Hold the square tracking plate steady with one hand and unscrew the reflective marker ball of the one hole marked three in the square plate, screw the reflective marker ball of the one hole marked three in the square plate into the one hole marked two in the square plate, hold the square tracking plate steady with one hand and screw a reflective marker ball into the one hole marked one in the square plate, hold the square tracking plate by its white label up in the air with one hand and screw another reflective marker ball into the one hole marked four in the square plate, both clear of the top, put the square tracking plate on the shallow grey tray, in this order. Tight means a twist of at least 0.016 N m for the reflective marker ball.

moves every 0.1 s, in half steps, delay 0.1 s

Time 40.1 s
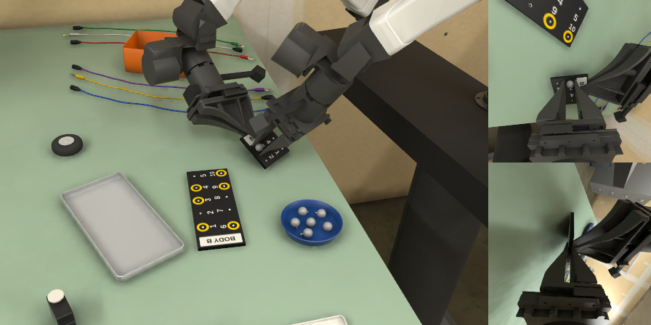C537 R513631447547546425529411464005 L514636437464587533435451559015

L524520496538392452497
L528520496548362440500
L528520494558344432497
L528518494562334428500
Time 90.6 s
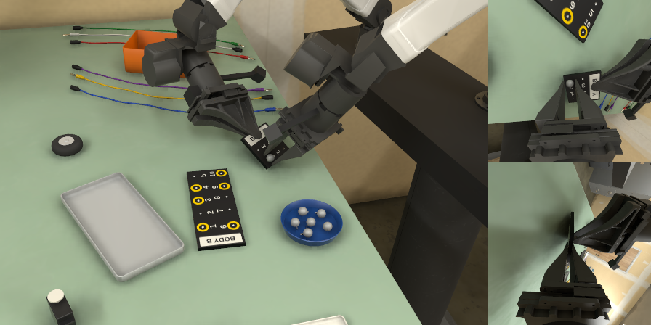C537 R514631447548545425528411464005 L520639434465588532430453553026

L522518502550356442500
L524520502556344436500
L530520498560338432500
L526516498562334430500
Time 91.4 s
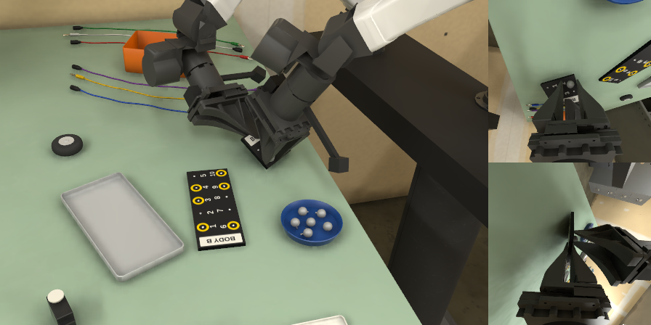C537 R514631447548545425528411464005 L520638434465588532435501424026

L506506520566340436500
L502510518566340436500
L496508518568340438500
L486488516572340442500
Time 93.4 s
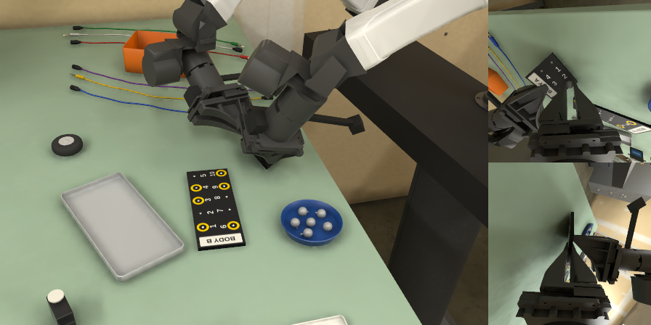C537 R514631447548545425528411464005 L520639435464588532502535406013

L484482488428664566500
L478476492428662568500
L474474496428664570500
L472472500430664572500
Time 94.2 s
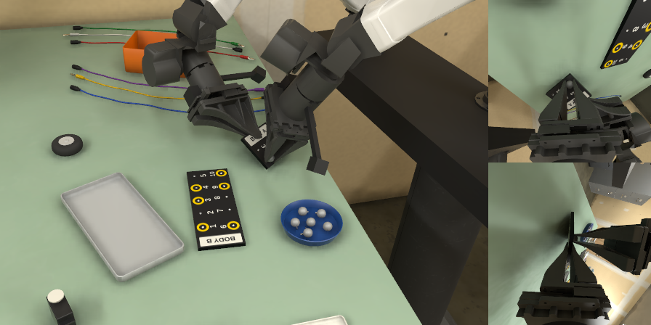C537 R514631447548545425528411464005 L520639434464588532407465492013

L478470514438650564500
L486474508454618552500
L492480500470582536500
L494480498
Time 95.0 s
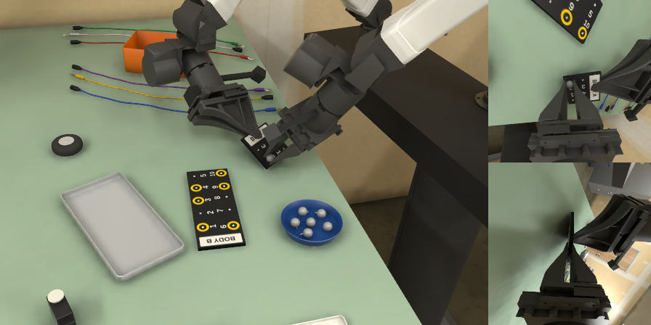C537 R514631447548545425528411464005 L519639434464588532436452560025

L530518508546382446500
L526516508554358440500
L524518506558344436500
L528518500562336432500
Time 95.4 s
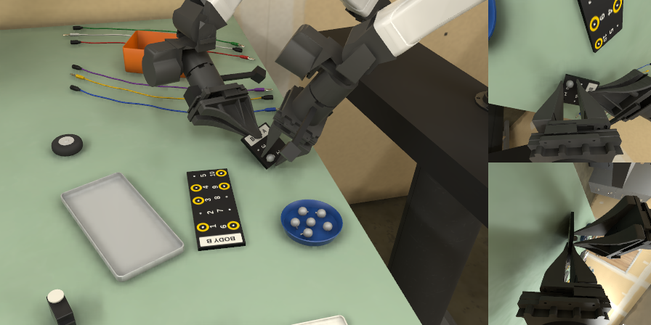C537 R514631447548545425528411464005 L520639434464588532409460508026

L526516500564334430500
L522512504564334430500
L516508504564334432500
L512508510566336432500
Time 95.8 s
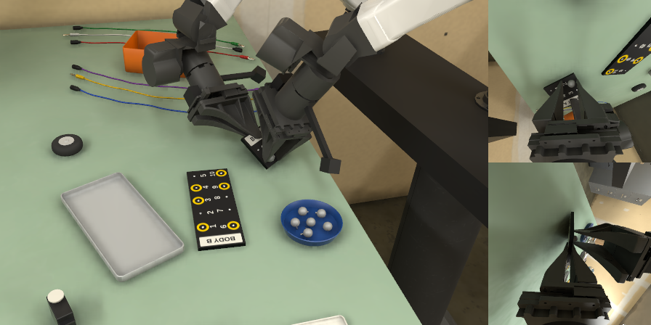C537 R514631447548545425528411464005 L520639434465588532423492437026

L510506516566336434500
L506506518568338434500
L502510518568338436500
L496510518568340438500
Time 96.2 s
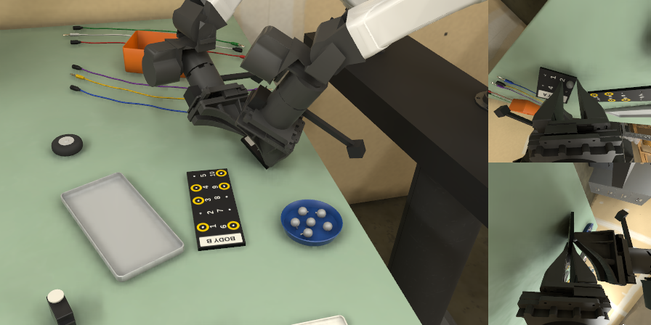C537 R514631447548545425528411464005 L520638434465588532486529405026

L486490516570340442500
L480474514572342448500
L480470510572346448500
L480466506568354454497
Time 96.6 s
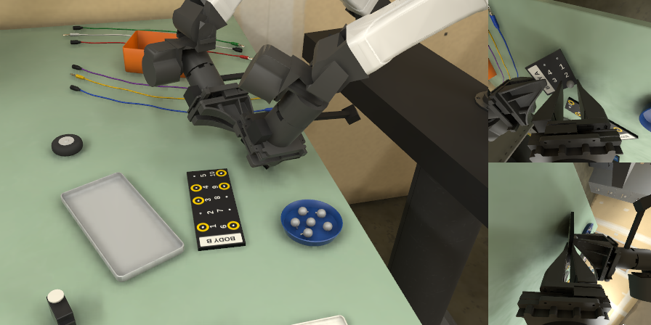C537 R514631447548545425528411464005 L520640434465588532557547433026

L482462504554384466500
L488468504538418478497
L490480504524450488500
L496496504512478494497
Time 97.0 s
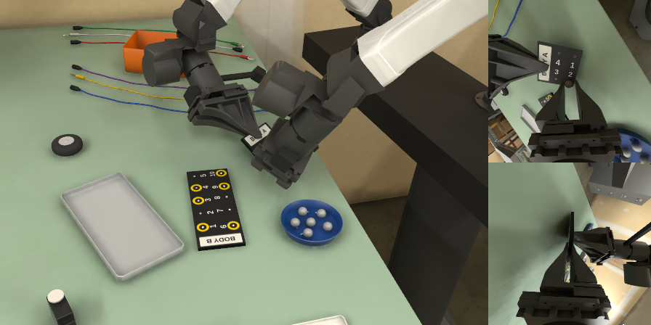C537 R514631447548545425528411464005 L520639435465588532587543477017

L506508504492524506500
L516516504474570518497
L518520498458610532500
L518524492444636540497
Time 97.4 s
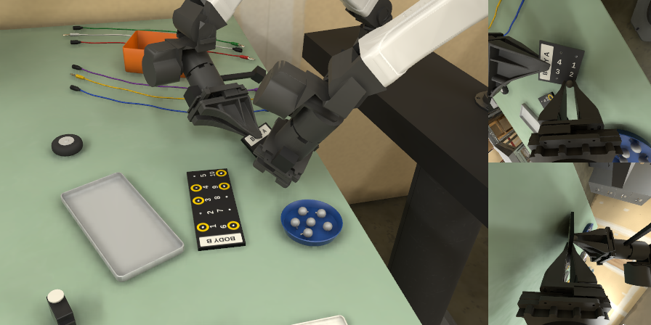C537 R514631447548545425528411464005 L520639435464588532579547460014

L516524488438654546500
L512524486434662550500
L506522484432666552500
L500518484430666554500
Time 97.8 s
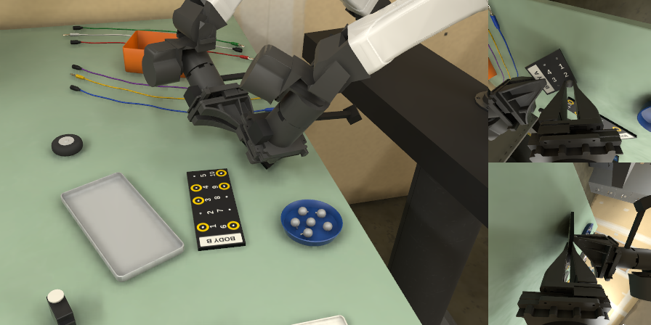C537 R514631447548545425528411464005 L520638435465588532522541412013

L494504486428666560500
L488486488428664564500
L480480492428664568500
L474476496428664570500
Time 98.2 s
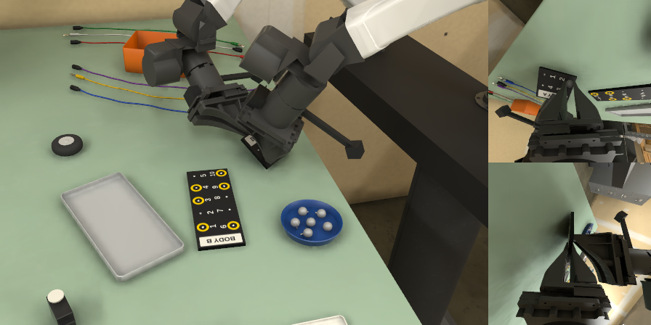C537 R514631447548545425528411464005 L520638434465588532448510415013

L470474498428664572500
L468472502430664572500
L468472506430662572500
L470470510430662572500
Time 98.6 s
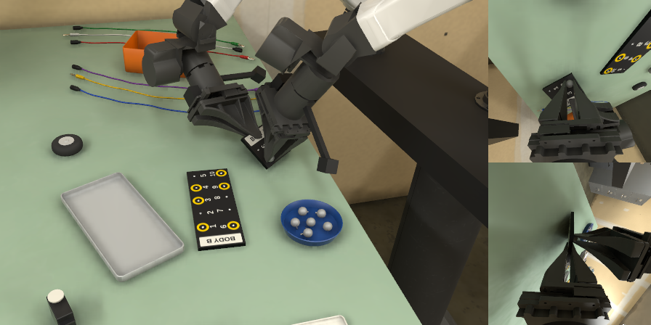C537 R514631447548545425528411464005 L520638434465588532408473473013

L474470514432660570500
L478472514436650566500
L484476508452618552500
L490480500470582536500
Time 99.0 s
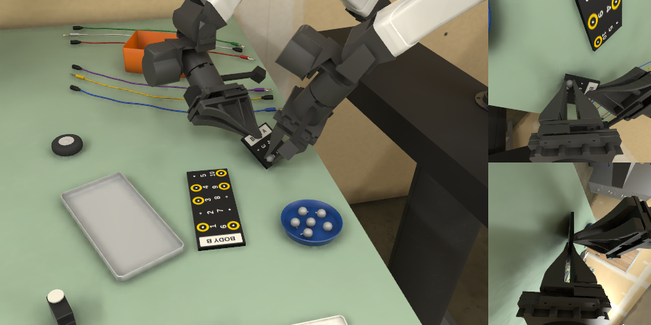C537 R514631447548545425528411464005 L520639434465588532423453543013

L492482496484550524500
hold
hold
L508500502514468486513
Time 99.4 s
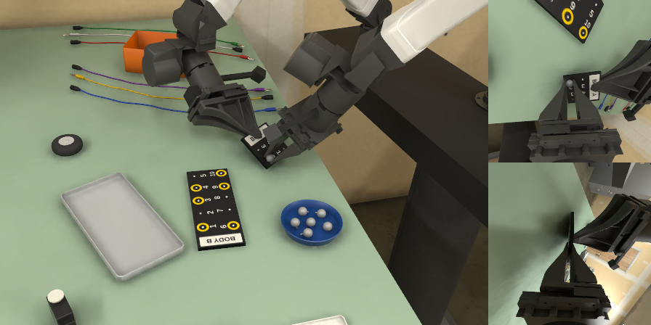C537 R514631447548545425528411464005 L519639434465588532436452561013

L520516504528424466500
L526518506542384450500
L524516506552358442500
L522518504556344436500
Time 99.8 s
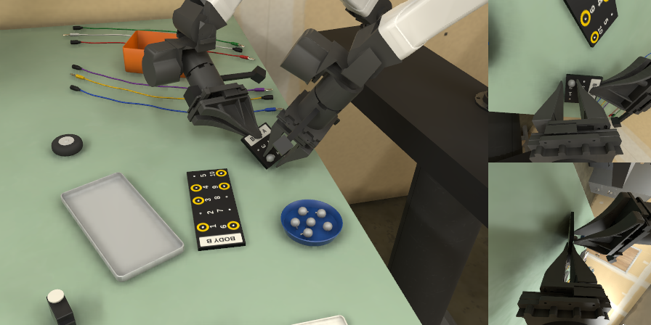C537 R514631447548545425528411464005 L520639435465588532414456527026

L526518496560336432500
L524516496562332430500
L522512500564332430500
L518510502564332432500
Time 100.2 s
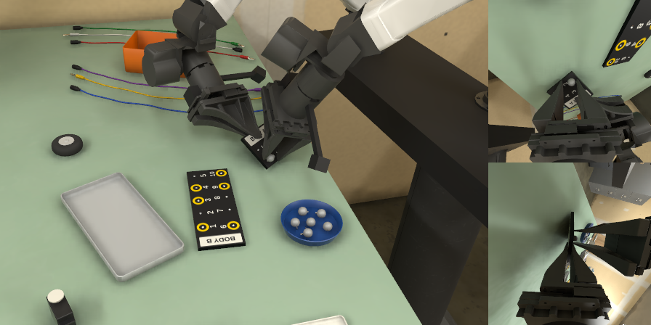C537 R514631447548545425528411464005 L520639434465588532413482454026

L514508510566334432500
L510506516566336434500
L504506520568338434500
L500510518568338436500
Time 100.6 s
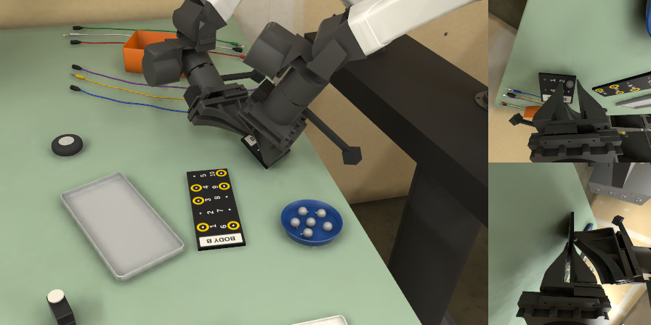C537 R514631447548545425528411464005 L520638434465588532476524406026

L496510518568338438500
L486490516572340442500
L480472516574342448500
L480468510572346450500
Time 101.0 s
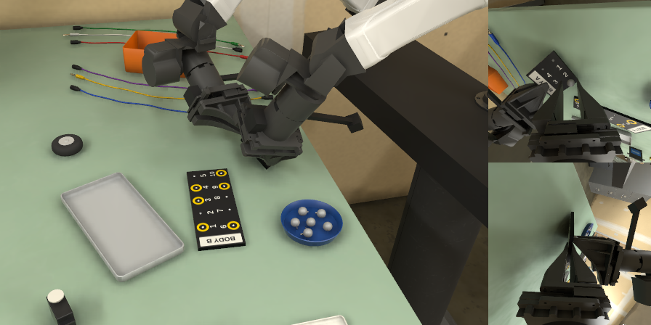C537 R514631447548545425528411464005 L520639435465588532540545421026

L478462506568354454497
L480460504554384466500
L486466504538418478500
L490482504524450486497
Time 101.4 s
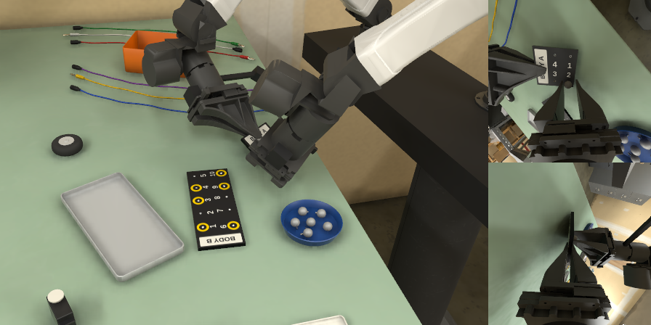C537 R514631447548545425528411464005 L520639434465588532585544472020

L496496504512478494500
L506508504492522506497
L516518504474568518500
L518522500458608532497
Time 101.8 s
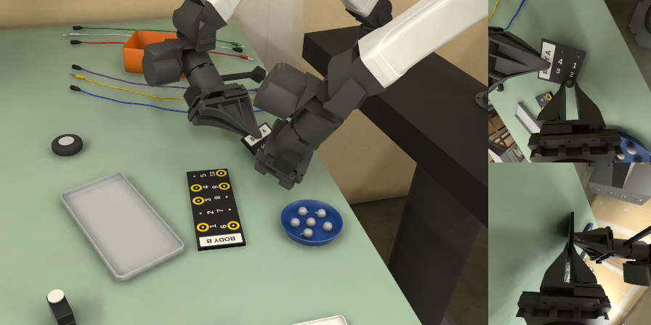C537 R514631447548545425528411464005 L520639435465588532585544470017

L516522492446636540500
L516524488438652546497
L512524486434662550500
L506522484432666554500
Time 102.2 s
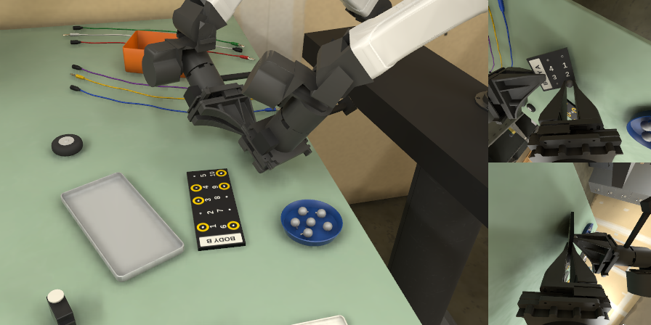C537 R514631447548545425528411464005 L520638435465588532541545421013

L500518484430668556500
L494502486428666560500
L488486488428664564500
L480478492428664568500
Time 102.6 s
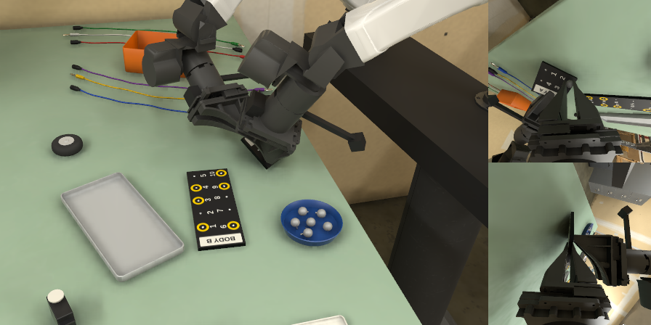C537 R514631447548545425528411464005 L520638434465588532465520408013

L474476496428664570500
L470474498428664572500
L468472502428664572500
L468470506430664572500
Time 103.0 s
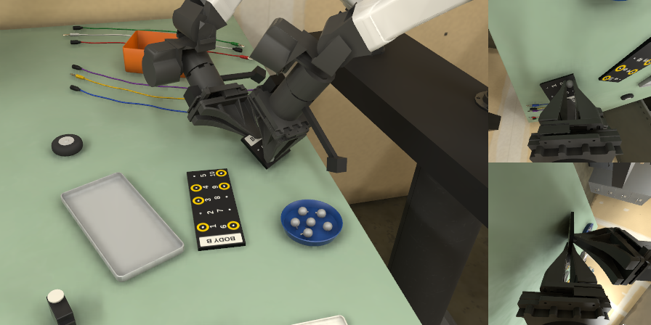C537 R514631447548545425528411464005 L520638434465588532413481455013

L470468510430664572500
L472468514432660570500
L476470514438650566500
L484474508452618552500
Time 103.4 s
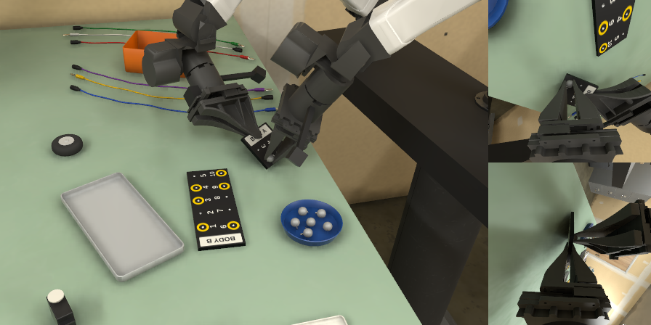C537 R514631447548545425528411464005 L520639434465588532415456529013

L490480500470582536500
L492480498
hold
hold
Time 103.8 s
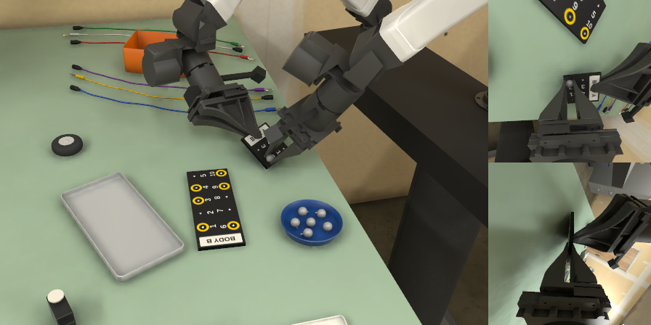C537 R514631447548545425528411464005 L519639434465588531435453560013

L506498502516468486513
L518516504532422464500
L526518506546382448500
L524518508554356440500
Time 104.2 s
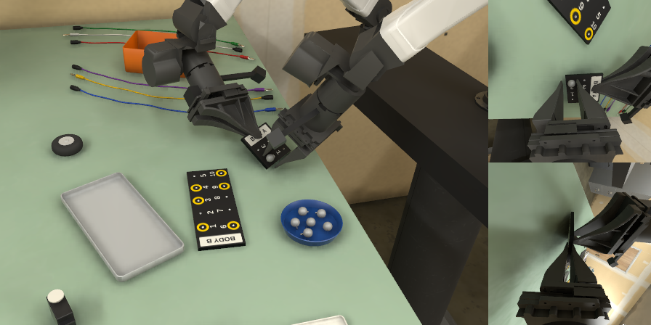C537 R514631447548545425528411464005 L520639434465588532422454542026

L526518506558342436500
L530518502562336432500
L528516502562334432500
L524512504564334432500
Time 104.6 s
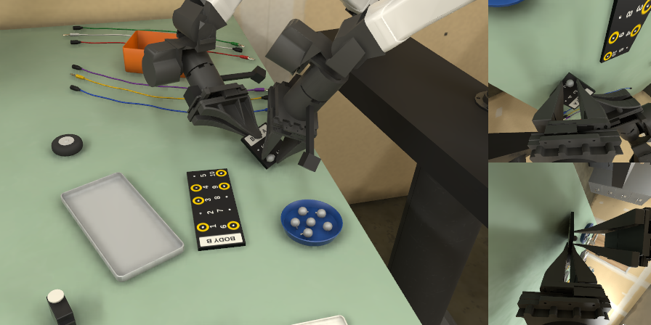C537 R514631447548545425528411464005 L520639435465588532408474471026

L516510504564334432500
L512508510566336434500
L508506514566338434500
L504506518566338436500
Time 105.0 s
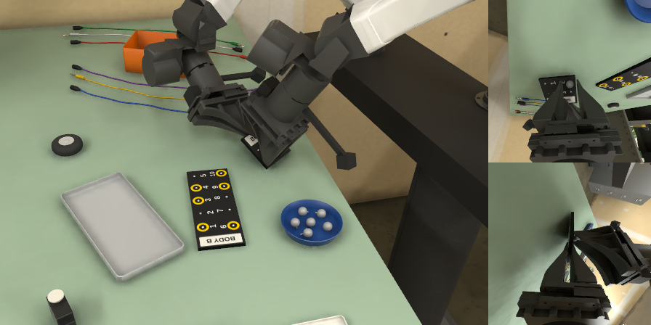C537 R514631447548545425528411464005 L520639434465588532450511414026

L500510518568338436500
L496510518568340438500
L486490516572340442500
L480474514574340448500
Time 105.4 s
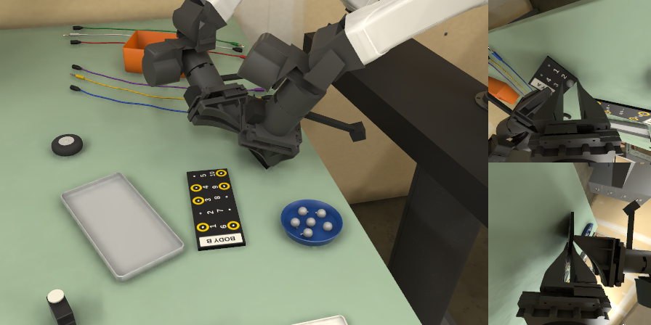C537 R514631447548545425528411464005 L519638434464588532522541412026

L482472510572344448500
L480466508568354454497
L482462506552386466500
L488468504538420478497
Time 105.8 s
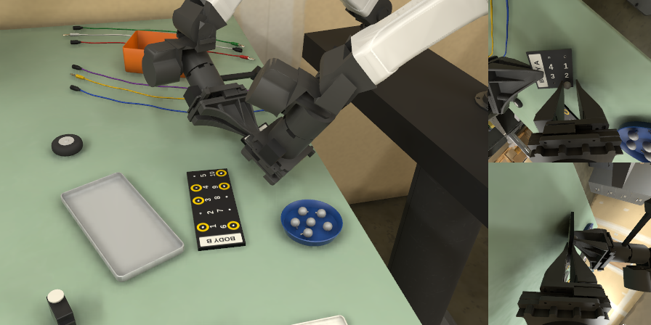C537 R514631447548545425528411464005 L520639434465588532579546460023

L492484502524452486500
L496498502512478494497
L506508502492524506500
L516518502474568518497
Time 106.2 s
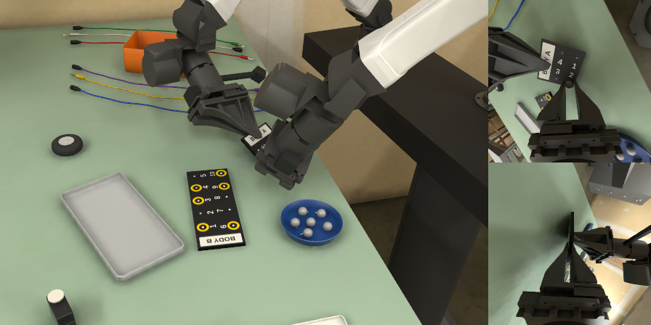C537 R514631447548545425528411464005 L520639435465588532587543477017

L520520498458608530500
L520524492444636538497
L516524486438654546500
L512522484434664550500
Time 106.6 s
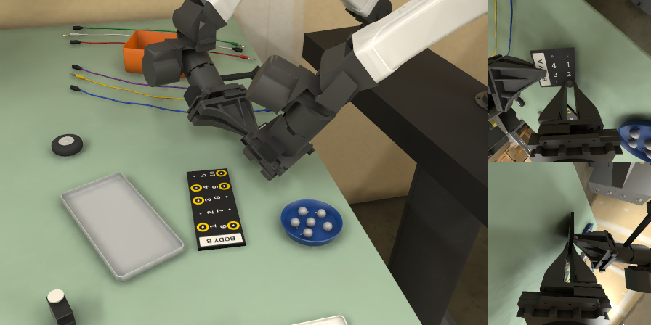C537 R514631447548545425528411464005 L520639435465588532557547433013

L506522484432668552500
L500518484430668556500
L494500486428666560500
L486484488428664566500
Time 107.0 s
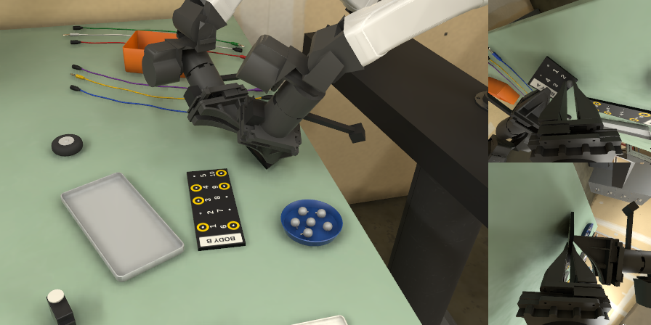C537 R514631447548545425528411464005 L520639434465588533474525407013

L480476490428664568500
L474474494428664570500
L470472498428664572500
L468470502430664572500
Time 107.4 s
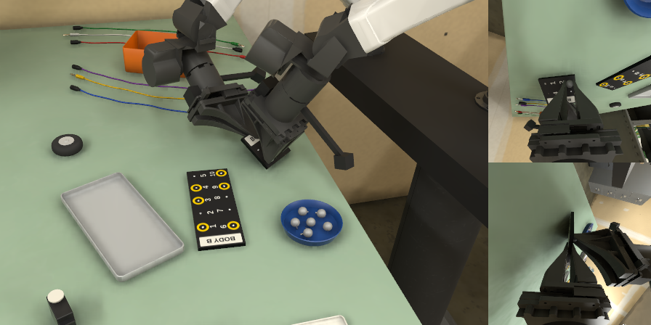C537 R514631447548545425528411464005 L520638434465588532416486447013

L468470506430664572500
L468468510430664572500
L472468514432660570500
L478470514438650566500
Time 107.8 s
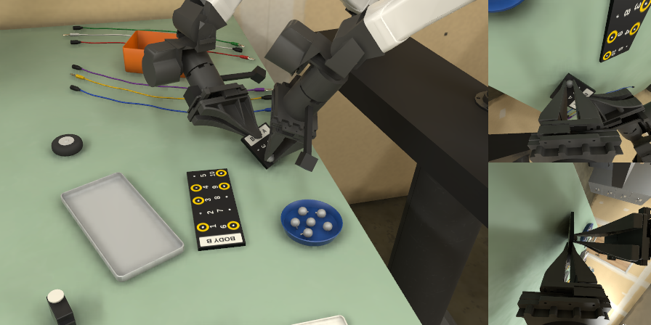C537 R514631447548545425528411464005 L520639434465588532409460512013

L484476508454618552500
L490480500470582538500
L492480498
hold
